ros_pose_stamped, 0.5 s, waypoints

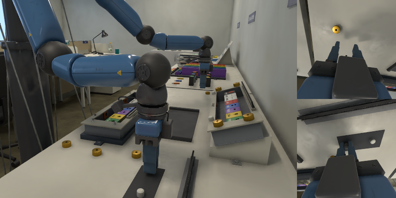R 541 -349 824, 0 0 -100, 3 -100 0, 14. L 608 446 858, 0 0 -100, 11 -99 0, 44. Base. Camera 664 -804 1118, -27 92 -27, 96 28 2
right_pose: {position: {x: 0.5408, y: -0.3490, z: 0.8238}, orientation: {x: 1.000, y: 0.017, z: -0.001, w: 0.001}}
right_gripper: {position: 0.0140}
left_pose: {position: {x: 0.6077, y: 0.4464, z: 0.8582}, orientation: {x: 0.999, y: 0.054, z: 0.001, w: 0.002}}
left_gripper: {position: 0.0435}
base: {forward: 0.0000, left: 0.0000, turn_left: 0.000}

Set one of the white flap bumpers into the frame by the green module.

right_pose: {position: {x: 0.4923, y: -0.3113, z: 0.8768}, orientation: {x: 0.999, y: 0.052, z: -0.003, w: 0.001}}
right_gripper: {position: 0.0095}
left_pose: {position: {x: 0.6076, y: 0.4465, z: 0.8583}, orientation: {x: 0.999, y: 0.054, z: 0.001, w: 0.002}}
base: {forward: 0.0000, left: 0.0001, turn_left: 0.000}
